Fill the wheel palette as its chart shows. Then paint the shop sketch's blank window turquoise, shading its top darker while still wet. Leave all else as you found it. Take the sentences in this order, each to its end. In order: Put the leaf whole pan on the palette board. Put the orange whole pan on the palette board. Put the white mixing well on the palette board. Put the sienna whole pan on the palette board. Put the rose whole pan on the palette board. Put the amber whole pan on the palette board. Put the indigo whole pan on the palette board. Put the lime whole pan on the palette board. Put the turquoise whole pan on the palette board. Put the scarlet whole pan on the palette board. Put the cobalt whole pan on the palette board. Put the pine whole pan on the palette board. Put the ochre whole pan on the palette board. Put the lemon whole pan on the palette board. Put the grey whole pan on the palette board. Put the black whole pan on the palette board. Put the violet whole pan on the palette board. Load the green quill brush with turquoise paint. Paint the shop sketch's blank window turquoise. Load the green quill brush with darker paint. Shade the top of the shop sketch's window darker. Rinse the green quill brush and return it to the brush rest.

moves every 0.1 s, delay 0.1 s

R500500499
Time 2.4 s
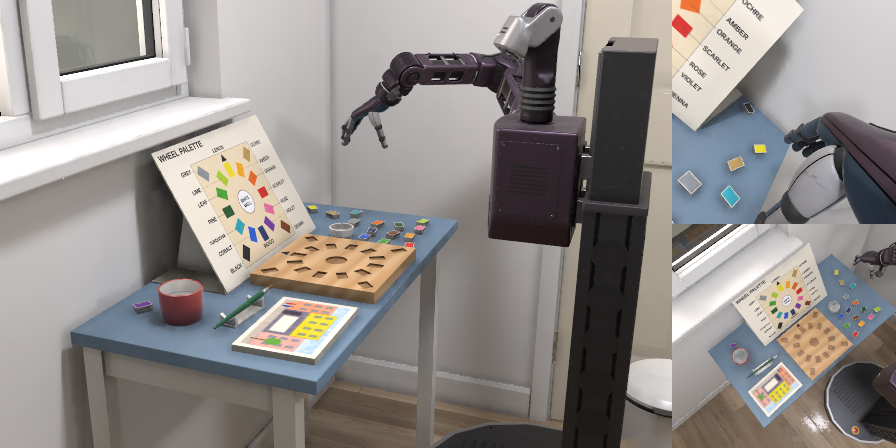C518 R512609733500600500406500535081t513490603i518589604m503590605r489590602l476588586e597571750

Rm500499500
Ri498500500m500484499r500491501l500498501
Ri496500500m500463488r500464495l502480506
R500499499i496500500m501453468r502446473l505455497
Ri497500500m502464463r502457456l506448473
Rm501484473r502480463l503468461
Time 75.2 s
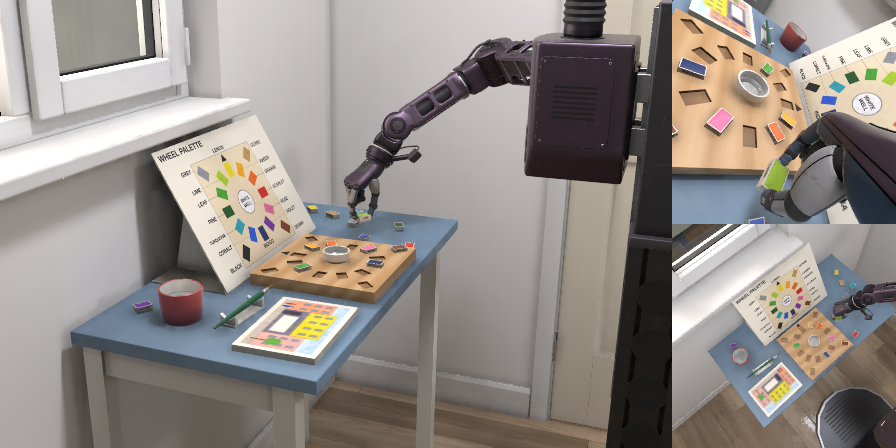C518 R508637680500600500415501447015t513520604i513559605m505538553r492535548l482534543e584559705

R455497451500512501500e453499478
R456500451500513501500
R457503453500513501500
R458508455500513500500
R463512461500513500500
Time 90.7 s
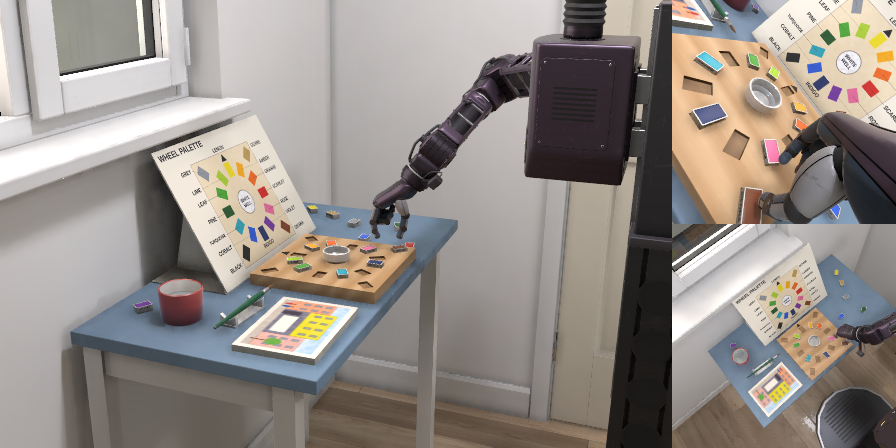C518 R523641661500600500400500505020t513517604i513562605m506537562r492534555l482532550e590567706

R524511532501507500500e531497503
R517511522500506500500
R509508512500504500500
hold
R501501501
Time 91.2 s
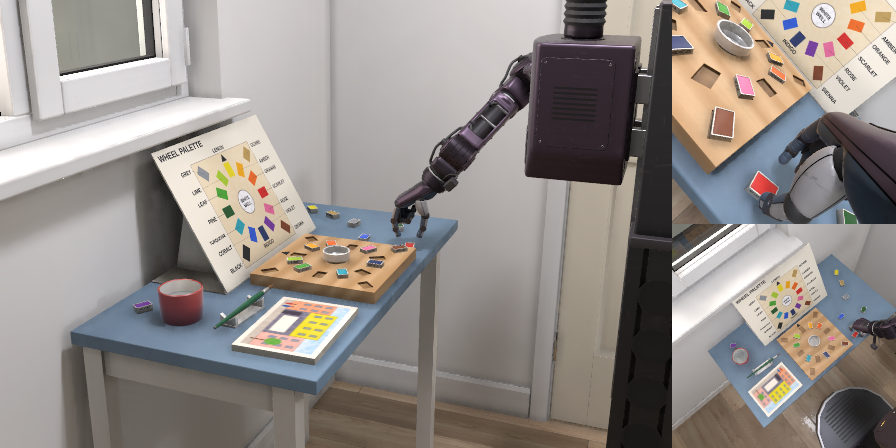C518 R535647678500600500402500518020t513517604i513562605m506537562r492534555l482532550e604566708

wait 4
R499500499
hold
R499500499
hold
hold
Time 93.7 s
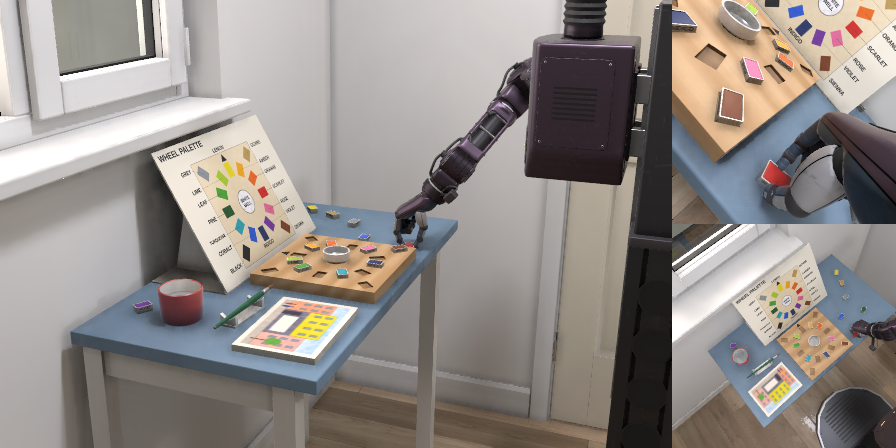C518 R535653679500600500402500518007t513525604i513553605m506537560r492534554l482533548e603569707

Rr500500498l500500498
Rm500500497r500500498l500500498
hold
R499496499500501500500m500500498r500500498l500500498
R498490499m500500498l500501498
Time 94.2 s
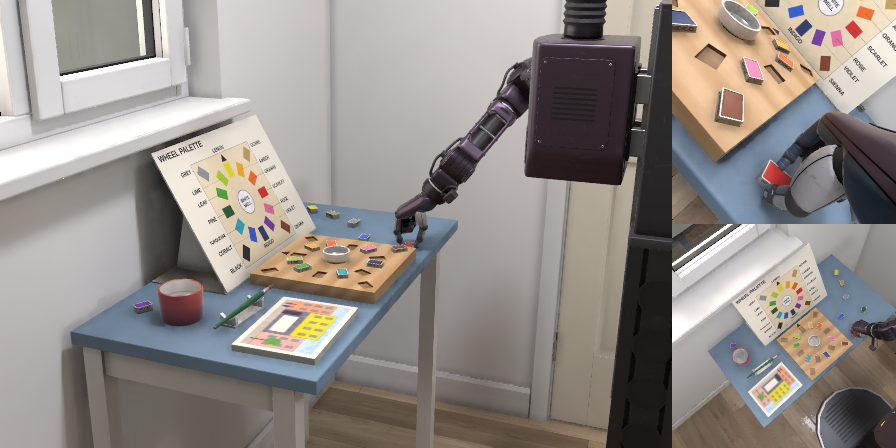C518 R536653679500600500402500518007t513525604i513553605m506537555r492533550l483533545e603569707

R493483497500502500500
R485477493500503500500m500501498r499501499
R472474488500505500500
R459476484500506499500e461494497
R451482481500506499500
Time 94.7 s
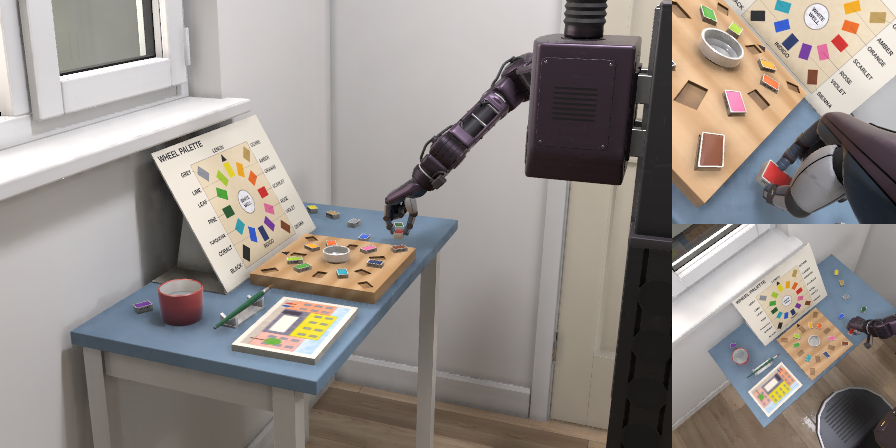C518 R528643676500600500403500524007t513525604i513553605m506538553r491534548l482534543e599567707

R448490481501506500500r500501499l500501499
R455500482501506500500
R463507485500506500500
R476512490500505501500
R487514494500504501500
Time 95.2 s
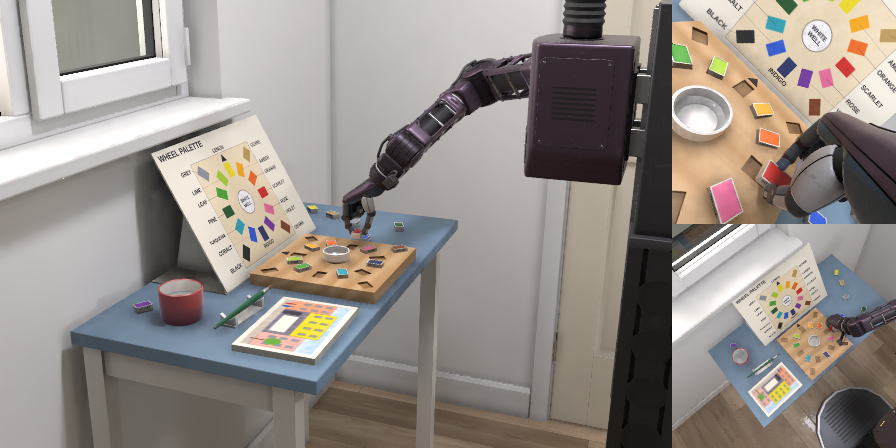C518 R506642667501600500406501534007t513525604i513553605m506538553r491535547l482535543e576569701

R495511497501503501500
R499505498
hold
R500500499500500500500
hold
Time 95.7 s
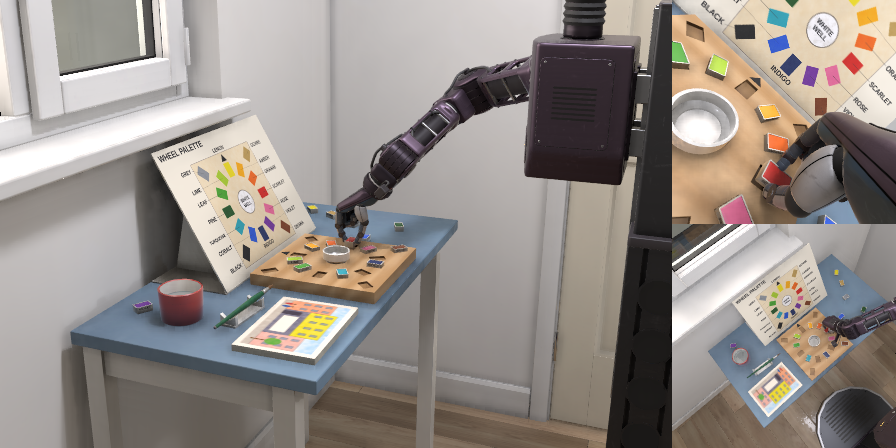C518 R504646666500600500407500537007t513525604i513553605m506538553r491535547l482535543e572573698

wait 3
R501500499
R501502499e499498500
R501505499
R500505499
R500503499
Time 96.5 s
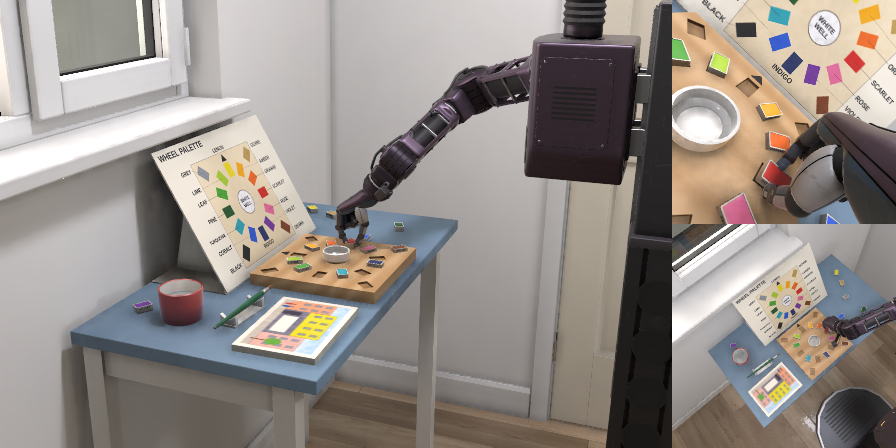C518 R504647666500600500407500537007t513525604i513553605m506538553r491535547l482535543e572573698

hold
hold
Rt500508498i501493498r500501500
Rt500502500i500498500
Rt500499500i500501500r500499500
Rt500497500i500503500r500499500
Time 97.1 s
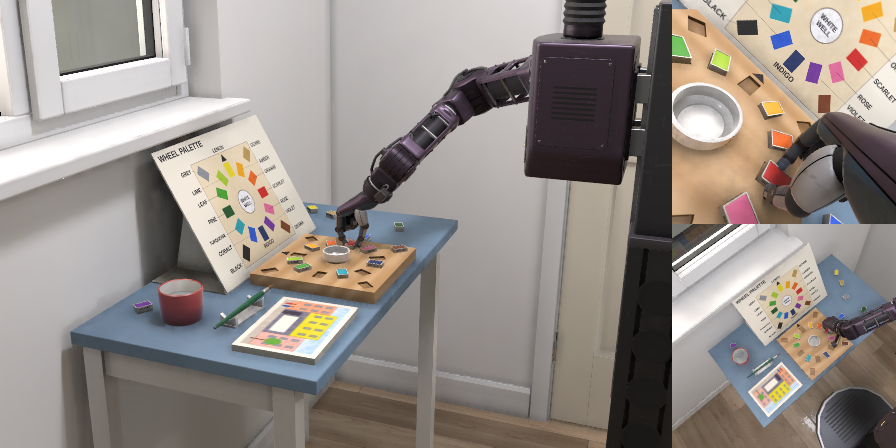C518 R504648666500600500407500537008t513525604i513554605m506538553r492536547l482535543e572573697

Rt500495500i500505500
Rt500496500
hold
Ri500503500
hold
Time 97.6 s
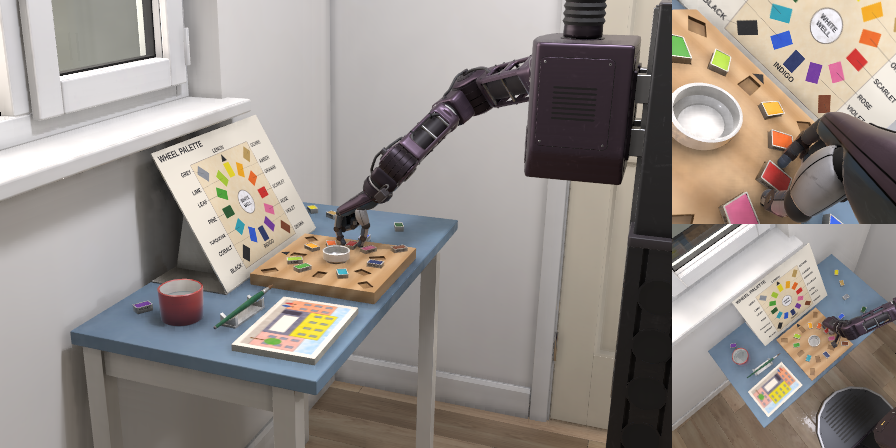C518 R504648666500600500407500537015t512520604i513558605m506538553r492535547l482535542e572573697

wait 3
R500498499
R500492499
R501486501t500498500i500501500m500499503r500500502l500499501
R503487509m500500505r500499505l500499504
R506492519t500498500i500501500m500500505
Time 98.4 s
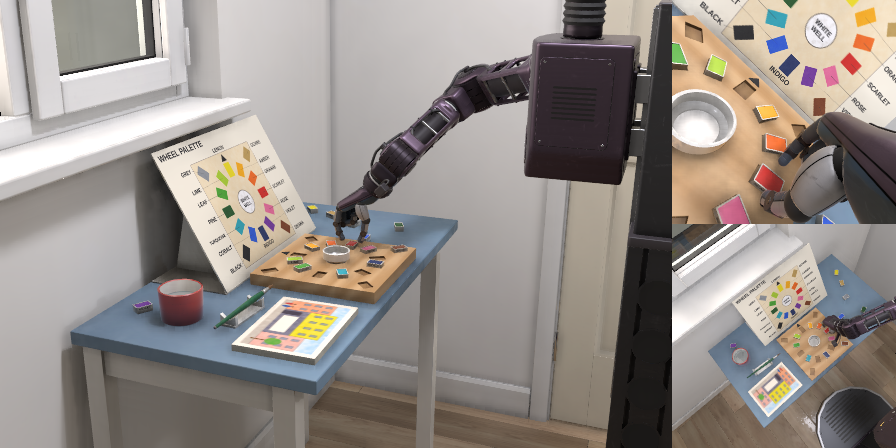C518 R504644667500600500407500537017t512519604i513561605m506537554r492534548l482534543e572572698

R510499535500499500500t500498500i500501500m499500505l500499505
R514504546m499500504r500500502e528491513
R515508548m500499504r500500502l501499503e526492511
R513508543500499500500e521493508
R510506533r500500502
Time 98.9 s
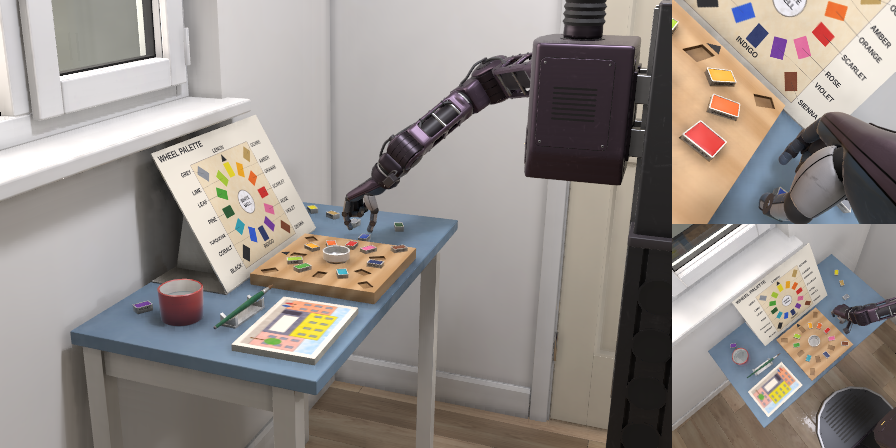C518 R509646686500600500407500536020t512517604i513562605m505537561r492534554l482533549e582568703

R507504522
R503502511
hold
hold
hold
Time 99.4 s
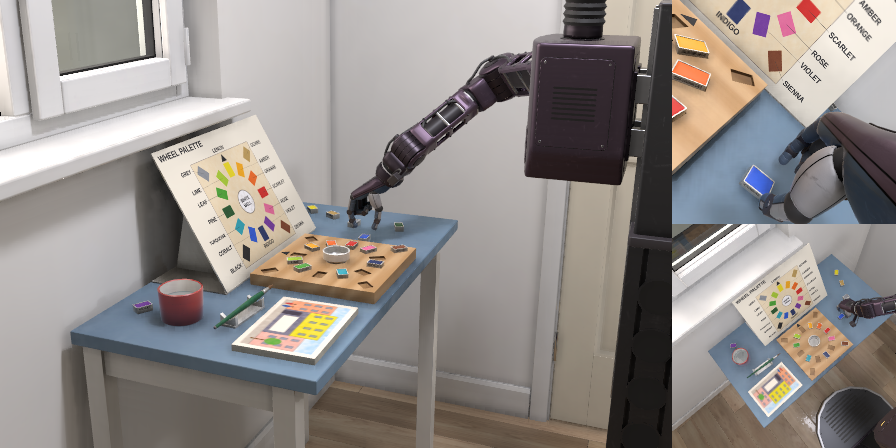C518 R511647695500600500407500536020t512517604i513562605m506536562r492533555l482532550e587567705

R500505496
R499511494
R499514495
R500513497
R500508498
R500503499
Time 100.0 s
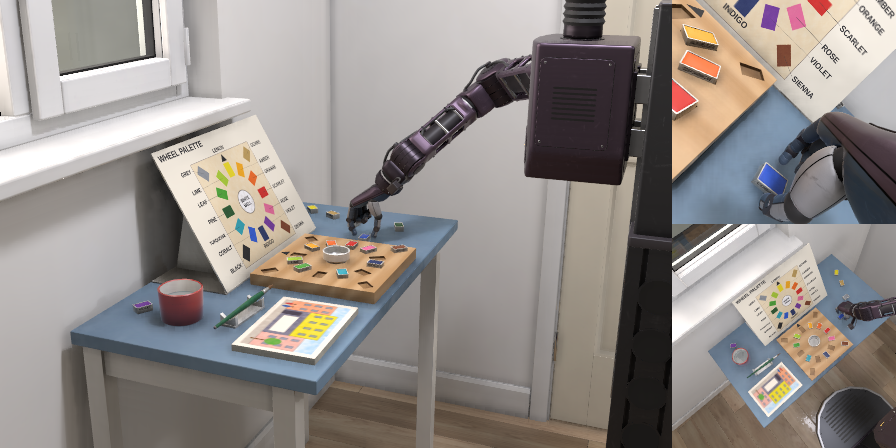C518 R511652693500600500407500536020t512517604i513562605m506536562r492534555l482532550e585570704

hold
Rt500506500i500495500
Rt500512500i500489500
Ri500489500
Rt500503499i500497499
